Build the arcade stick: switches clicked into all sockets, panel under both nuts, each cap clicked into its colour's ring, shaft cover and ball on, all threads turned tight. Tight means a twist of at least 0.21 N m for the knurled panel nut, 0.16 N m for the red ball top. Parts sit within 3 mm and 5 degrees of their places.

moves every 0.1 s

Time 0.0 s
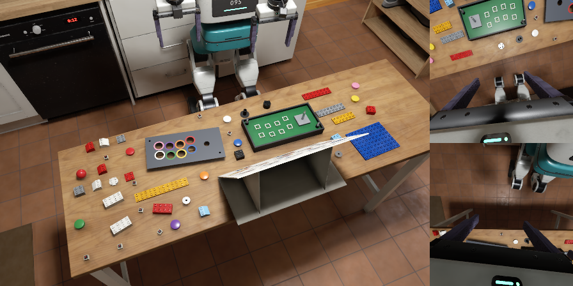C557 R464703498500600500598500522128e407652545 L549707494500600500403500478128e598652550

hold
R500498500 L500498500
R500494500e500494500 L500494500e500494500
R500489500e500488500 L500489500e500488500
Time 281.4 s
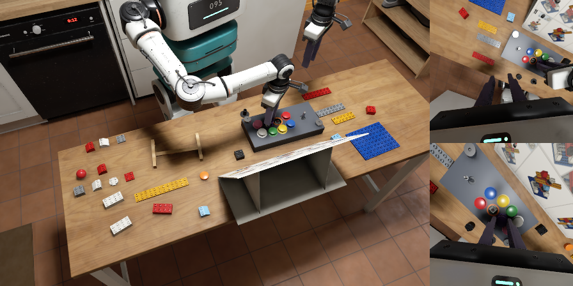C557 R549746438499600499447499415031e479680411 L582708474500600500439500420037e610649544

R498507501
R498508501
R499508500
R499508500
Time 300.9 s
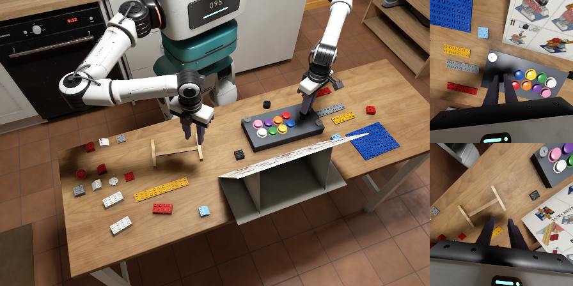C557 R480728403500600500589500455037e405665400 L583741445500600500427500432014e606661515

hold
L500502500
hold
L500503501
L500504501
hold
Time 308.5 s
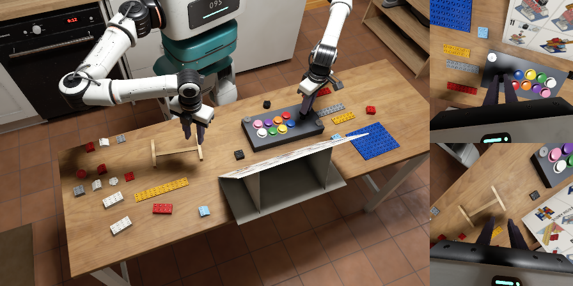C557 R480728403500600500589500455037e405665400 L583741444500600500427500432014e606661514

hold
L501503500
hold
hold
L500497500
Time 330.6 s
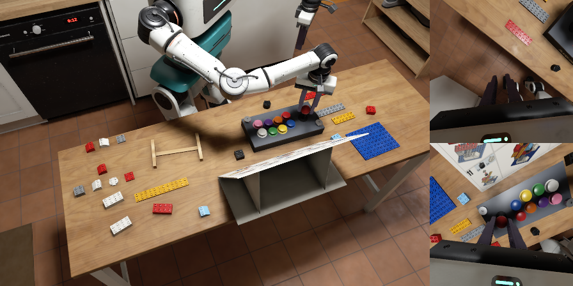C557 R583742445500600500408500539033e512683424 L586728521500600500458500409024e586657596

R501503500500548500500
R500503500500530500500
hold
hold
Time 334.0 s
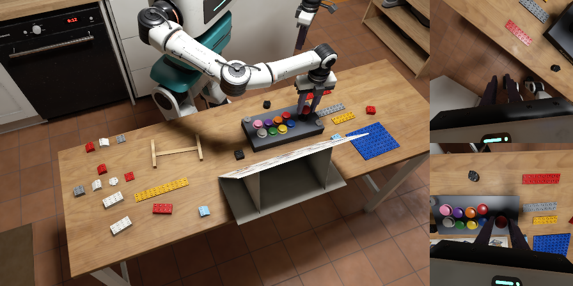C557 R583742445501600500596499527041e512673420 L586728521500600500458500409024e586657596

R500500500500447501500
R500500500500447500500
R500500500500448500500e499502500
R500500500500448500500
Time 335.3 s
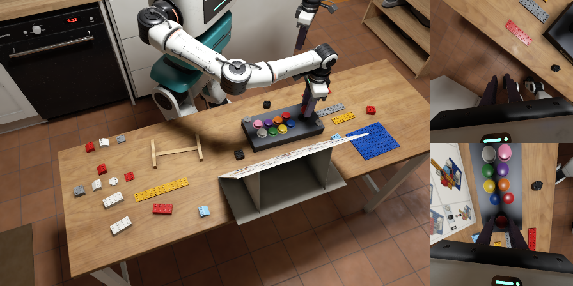C557 R583742445500600500491500600034e512672420 L586728521500600500458500409024e586657596

hold
hold
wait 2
R500500500500523500500
R500500500500545500500
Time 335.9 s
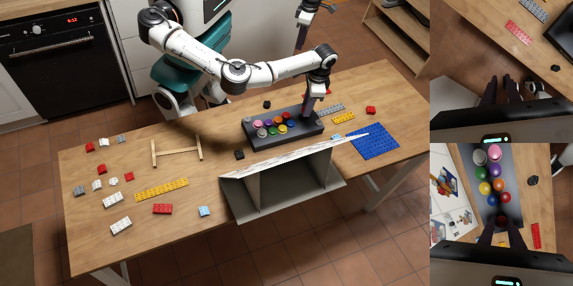C557 R583742445500600500516500599033e512672420 L586728521500600500458500409024e586657596

R500500500500552500500
R500500500500552500500
R500500500500553500500
R500500500500553500500
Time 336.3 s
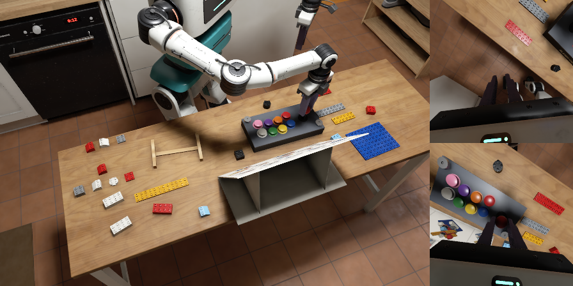C557 R583742445500600500582500557033e512673420 L586728521500600500458500409024e586657596

R500500501500552500500
R500500501500552500500
R500500501500553500500
R501500501500553500500
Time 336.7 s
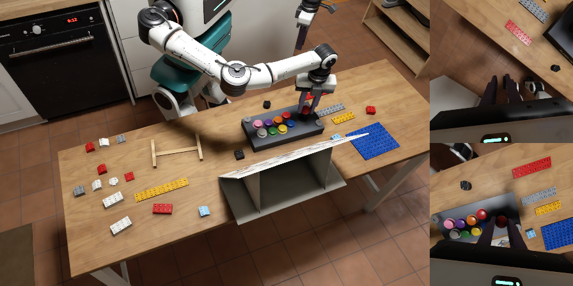C557 R583742445500600500598500480033e512674420 L586728521500600500458500409024e586657596

R501500501500552500500
R501500501501552499500e500508501
R501500501501553499500
R501500501500553499500
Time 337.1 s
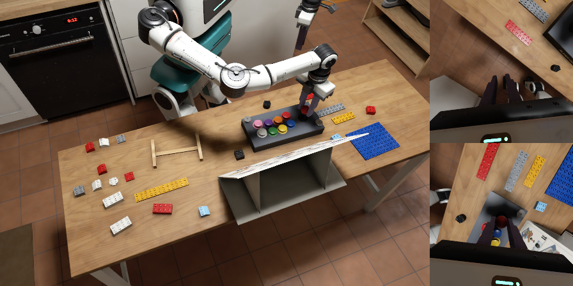C557 R583742445500600500553500415033e512676421 L586728521500600500458500409024e586657596

R501500500500552500500
R501500500500552500500
R502500500500553499500
R502500500500553499500
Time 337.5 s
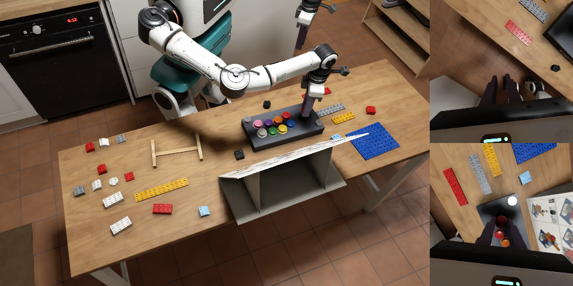C557 R583742445500600500476500403033e512678421 L586728521500600500458500409024e586657596

R502500500500553499500
R501500500500553499500
R501500500500552500500
R501500499500552500500
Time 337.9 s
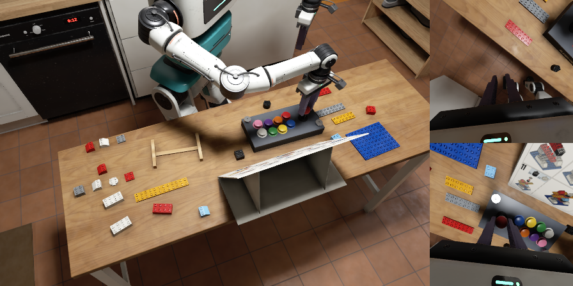C557 R583742445500600500413500450033e512680422 L586728521500600500458500409024e586657596

R501501499500553500500e499508503
R501501499500553500500
R501501499499553500500
R501501499499553500500
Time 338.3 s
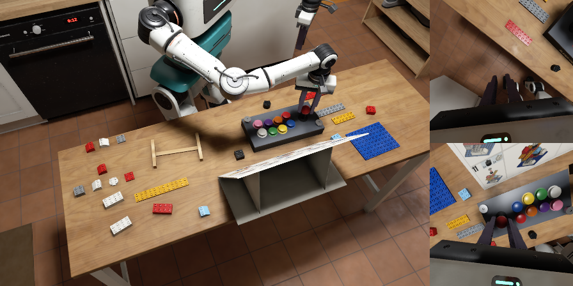C557 R583742445500600500404500528033e512683423 L586728521500600500458500409024e586657596

R501501499500553500500
R500501499500549500500
R500501499500530500500
R500501499500510500500
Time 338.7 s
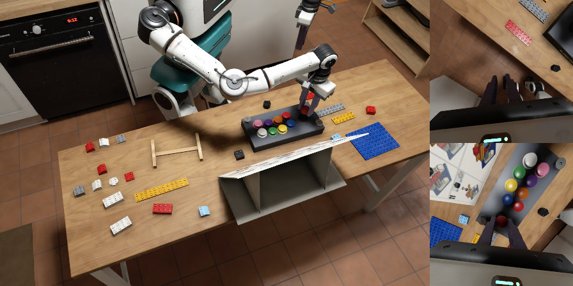C557 R583742445500600500435500576033e512685424 L586728521500600500458500409024e586657596

hold
hold
R500501500500500500510
R500501500500500500508
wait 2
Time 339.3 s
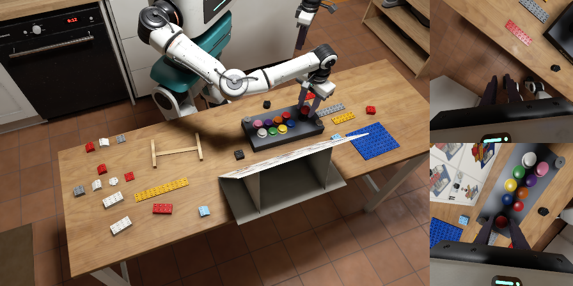C557 R583743445500600500435500576043e511685424 L586728521500600500458500409024e586657596

R500499500500488500500
R500499500500466500500
R500500499500452500500
R500500500500448500500
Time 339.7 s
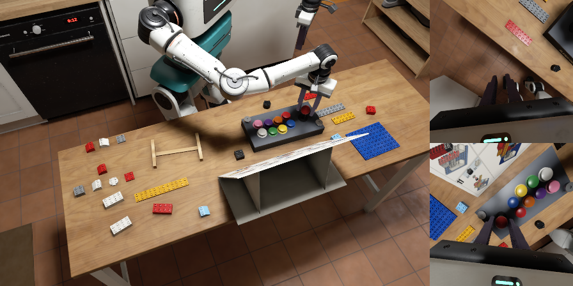C557 R583742445500600500409500541041e512683423 L586728521500600500458500409024e586657596

R501499500500448499500
R500499500500448500500e499497498
R500500500500447500500
R500500501500447500500
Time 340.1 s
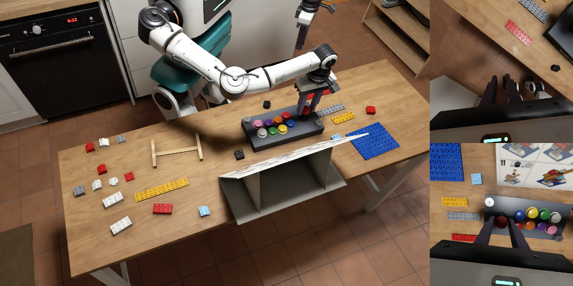C557 R583742445500600500407500462041e512681422 L586728521500600500458500409024e586657596

R500500500500448500500
R500500500500448500500
R500500499500448500500
R500499500500447500500
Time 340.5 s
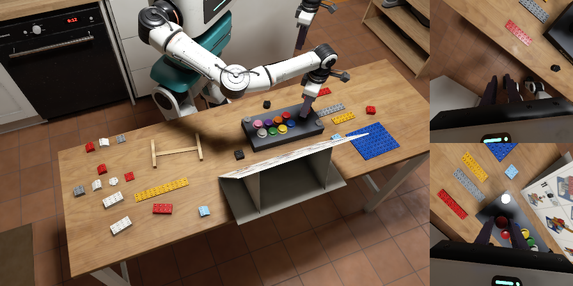C557 R583742445500600500463500407041e512678421 L586728521500600500458500409024e586657596

R500500500500447500500
R500500500500448500500
R500500500500448500500
R500500500501447500500
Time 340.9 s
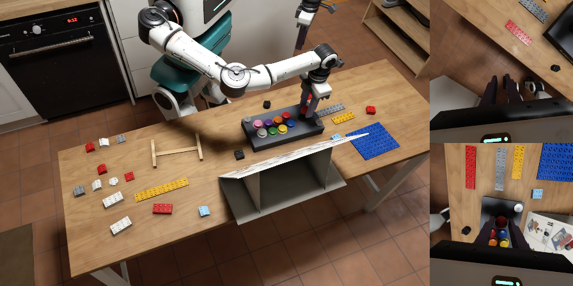C557 R583742445500600500542499409041e512676421 L586728521500600500458500409024e586657596

R500500500500447500500
R500499500500448500500
R500499500500448500500
R501500500500448500500
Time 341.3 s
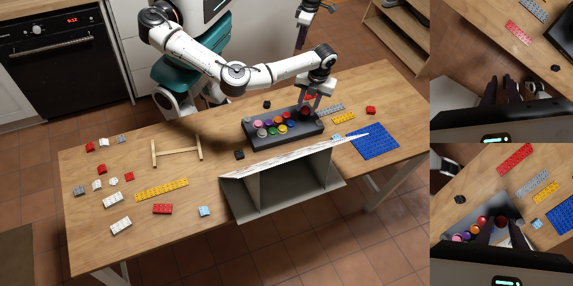C557 R583742445500600500594500467041e512674420 L586728521500600500458500409024e586657596

R500501500500447500500e502500501
R500500500500447500500
R500500500500448500500
R500500500500448500500
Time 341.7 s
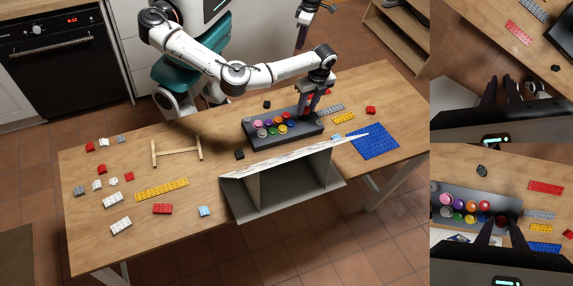C557 R583742445501600500589499546041e512673420 L586728521500600500458500409024e586657596

R500499500500448500500
R500499500499448500500
R500500500499447500500
R500500501500447500500
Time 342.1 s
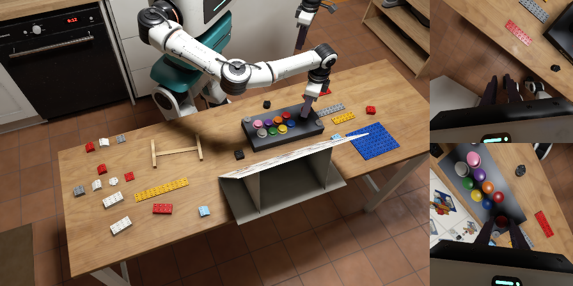C557 R583742445501600500528500596041e512672420 L586728521500600500458500409024e586657596

R500500500500460501500
R500500499500481500500
R500500500500495500500
hold
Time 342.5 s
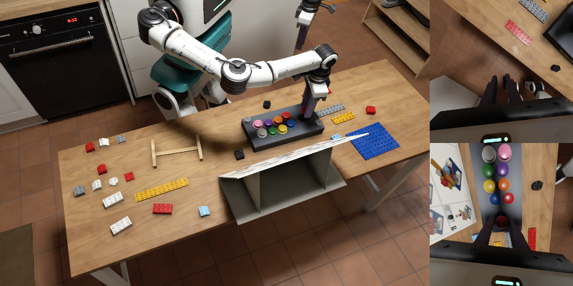C557 R583742445500600500491500600041e512671420 L586728521500600500458500409024e586657596

R500500500500501500460
R500500500
R500500500500500500500
hold
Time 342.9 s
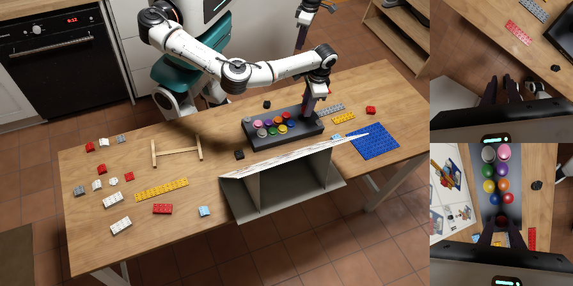C557 R583742445500600500492500600033e512671420 L586728521500600500458500409024e586657596

hold
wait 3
R500500500500522500500
R500500500500545500500
R500500500500552500500
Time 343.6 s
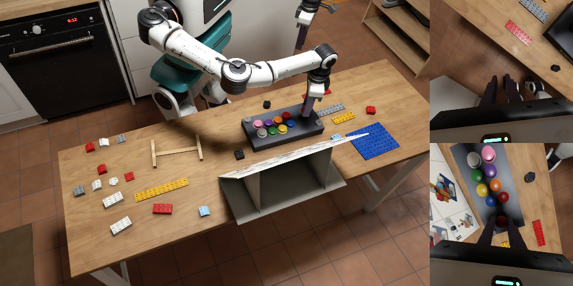C557 R583742445500600500525500597033e512671420 L586728521500600500458500409024e586657596

R500500500500552500500
R500500500500553500500e499507501
R500500500500553500500
R500500501500552500500
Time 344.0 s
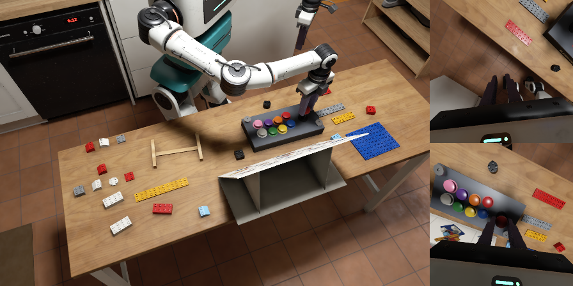C557 R583742445500600500587500549033e512673420 L586728521500600500458500409024e586657596

R500500501500552500500
R500500501500553500500
R501500501500553500500
R501500501500552500500
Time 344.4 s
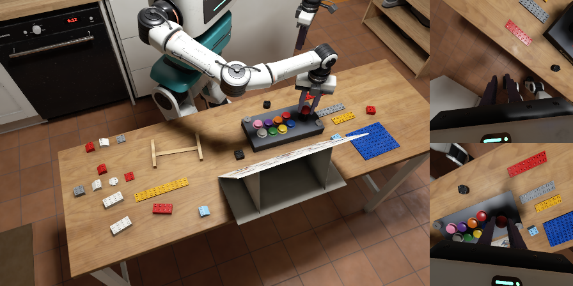C557 R583742445500600500595500470033e512675420 L586728521500600500458500409024e586657596

R501500501500552499500
R501500501500553499500
R501500501501553500500
R501500500500552499500
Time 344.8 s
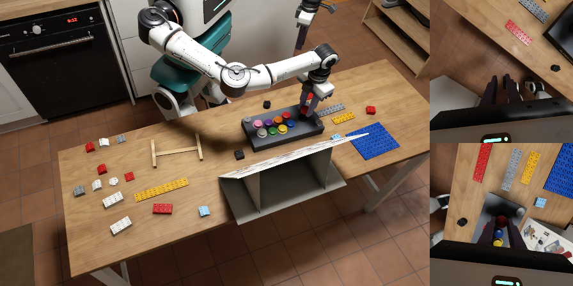C557 R583742445499600500545500410033e512676421 L586728521500600500458500409024e586657596

R501500500500552499500
R501500500500553499500
R501500500500553500500e500508503
R501500500500553500500
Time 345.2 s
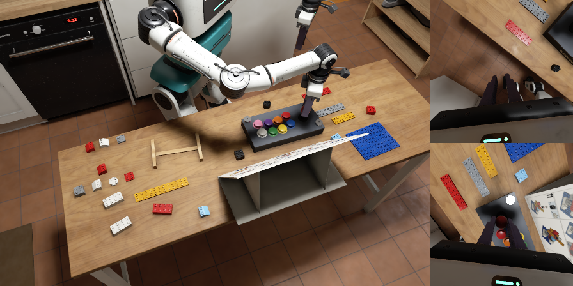C557 R583742445500600500466500406033e512678421 L586728521500600500458500409024e586657596

R501500500500553500500
R501500500500552499500
R501500500500552499500
R501501499500553500500
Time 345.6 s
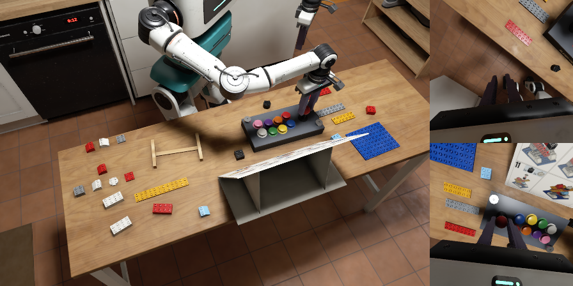C557 R583742445500600500409500459033e512681422 L586728521500600500458500409024e586657596

R501501499500553500500
R501501499500553500500
R501501499500553500500
R501501499500552500500
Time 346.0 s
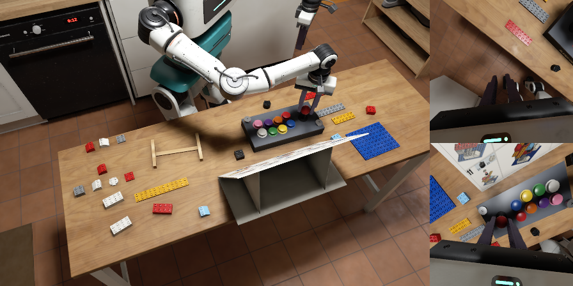C557 R583742445500600500408500538033e512683423 L586728521500600500458500409024e586657596

R500501499500549500500
R500501499500530500500
R500501500500510500500
hold
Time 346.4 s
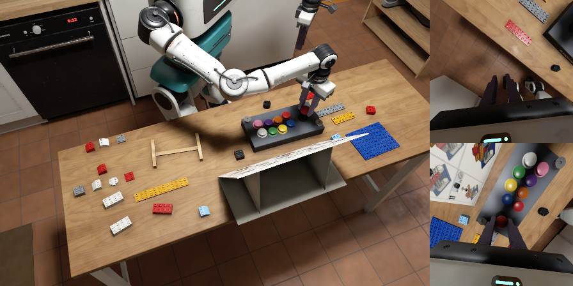C557 R583742445500600500435500576033e511684424 L586728521500600500458500409024e586657596

hold
R500501500500500500510
R500501499500500500508
hold
hold
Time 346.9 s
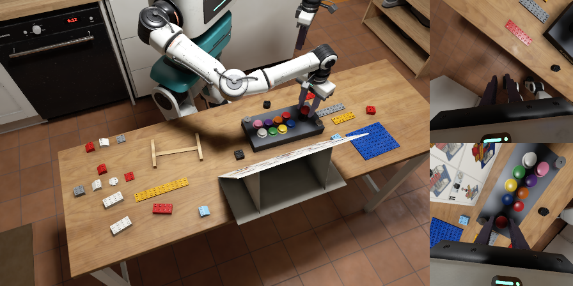C557 R583742445500600500435500576041e511685424 L586728521500600500458500409024e586657596

R500500500500496500500
R500499501500478500500
R500499500500458500500e501498500
R500500500500449500500
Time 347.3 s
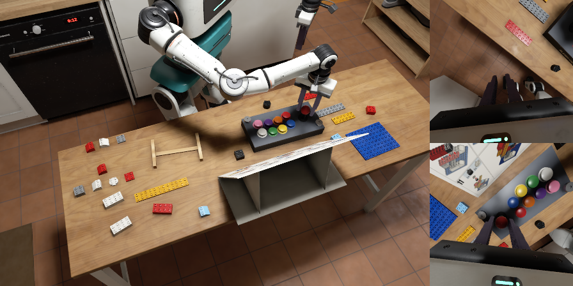C557 R583742445500600500409500541041e511684424 L586728521500600500458500409024e586657596

R500500500500447500500
R501499500500447500500
R501500500500448500500
R500500500500448499500
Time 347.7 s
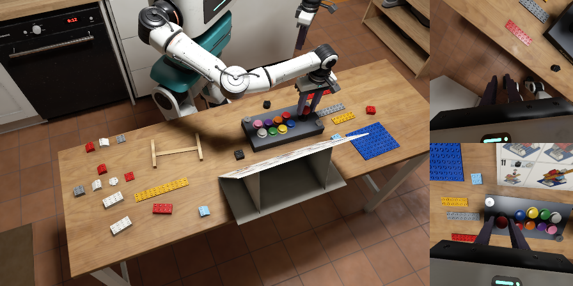C557 R583742445500600500407500463041e512681423 L586728521500600500458500409024e586657596

R500500500500448499500
R500500501500447500500
R500500500500447500500
R500499500500448500500
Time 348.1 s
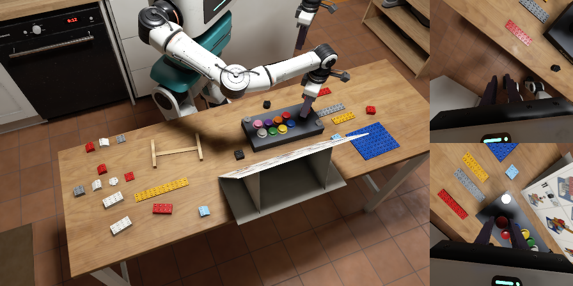C557 R583742445500600500463500407041e512678421 L586728521500600500458500409024e586657596

R500500499500448500500
R500500500500448500500
R500500500500448500500
R500500500500447500500
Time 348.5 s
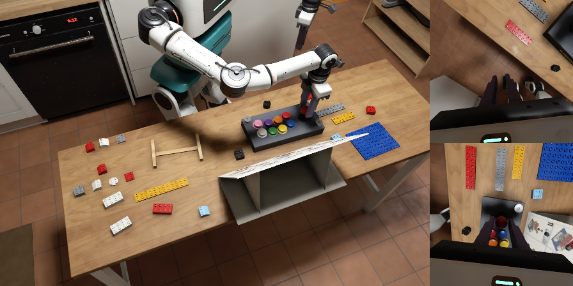C557 R583742445500600500541500409041e512676421 L586728521500600500458500409024e586657596

R500500500500447500500
R500500500500448500500
R500500500500448500500
R500500500500447500500
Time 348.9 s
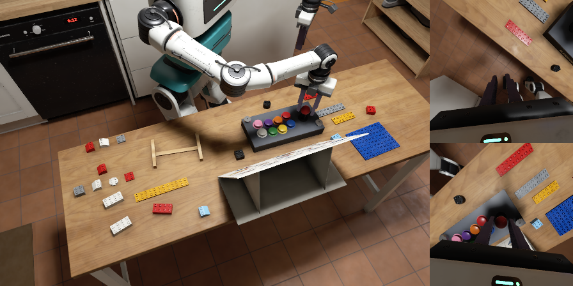C557 R583742445501600500594499467041e512674420 L586728521500600500458500409024e586657596

R500500500500447501500
R500500500500448501500e500499501
R500500501500448500500
R500500500500447500500
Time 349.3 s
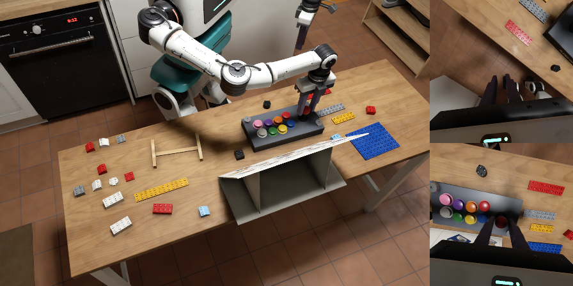C557 R583742445500600500589500546041e512673420 L586728521500600500458500409024e586657596

R500499500500447500500
R500500500500448500500
R500500500500448500500
R500500500500448500500
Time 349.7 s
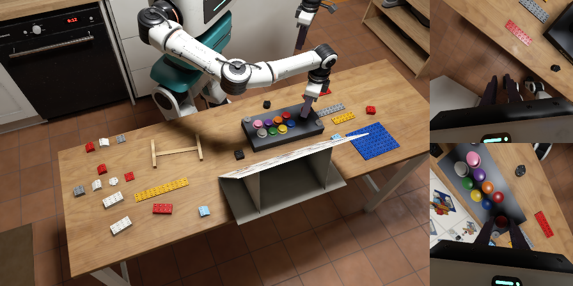C557 R583742445500600500529500596041e512672420 L586728521500600500458500409024e586657596

R500500500500451500500
R500500500500470500500
R500500500500490500500
hold
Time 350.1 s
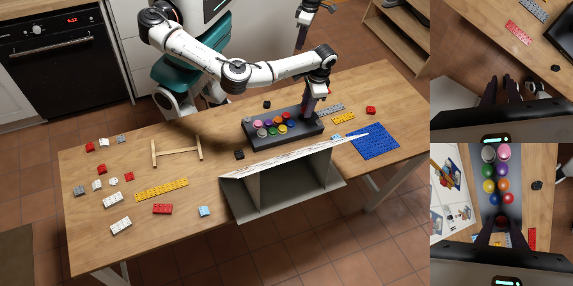C557 R583742445500600500492500600041e512671420 L586728521500600500458500409024e586657596

R500500500500500500460
hold
hold
hold
R500500500
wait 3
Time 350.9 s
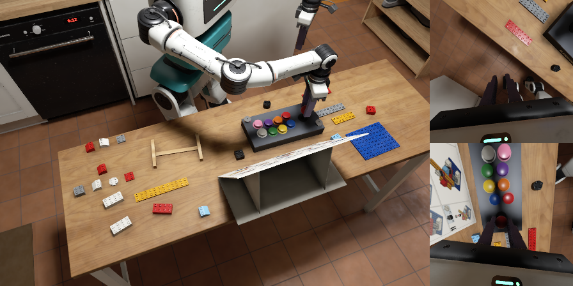C557 R583742445500600500492500600033e512671420 L586728521500600500458500409024e586657596

R500500500500523500500
R500500500500545500500
R500500500500552500500
R500500500500552500500e500506501
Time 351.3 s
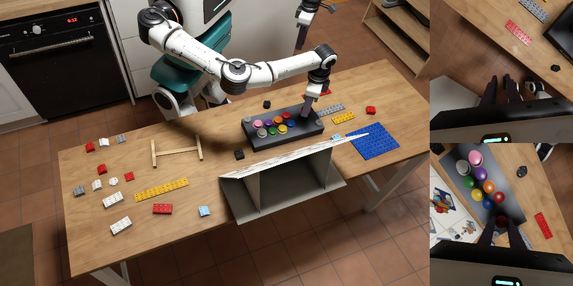C557 R583742445500600500544500590033e512672420 L586728521500600500458500409024e586657596

R500500500500552500500
R500500500500553500500
R500500500500553500500
R500500501500552500500
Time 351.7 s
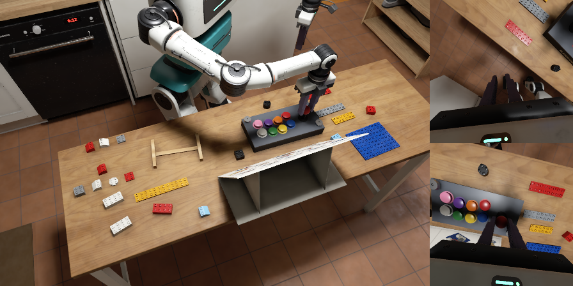C557 R583742445500600500595500530033e512674420 L586728521500600500458500409024e586657596

R500500501500552500500
R501500501500553500500
R501500501500553500500
R501500501501552500500
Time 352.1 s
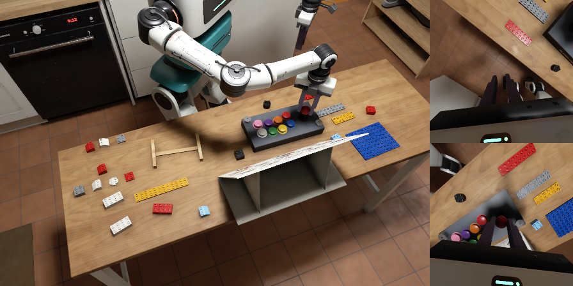C557 R583742445500600499588500452033e512675420 L586728521500600500458500409024e586657596

R501500501501552500500
R501500500500553500500
R501500500500553500500e499507502
R501500500500553500500
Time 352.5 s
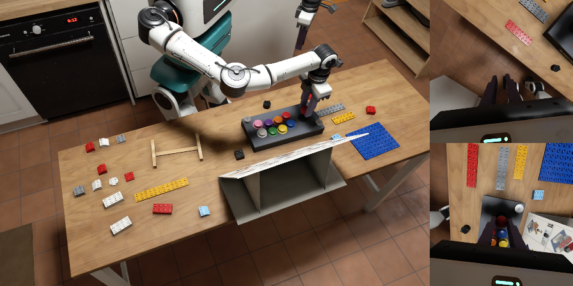C557 R583742445500600500526500403033e512677421 L586728521500600500458500409024e586657596

R501500500500553499500
R501500500500552499500
R501500500500552500500
R501500500500553500500
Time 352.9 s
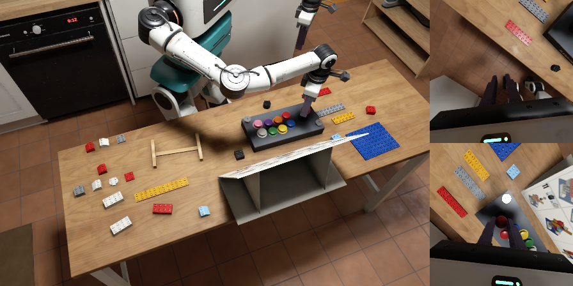C557 R583743445500600500448500414033e512679422 L586728521500600500458500409024e586657596

R501500500500553499500
R501500500500553499500
R501500500500553500500
R501500500500552500500
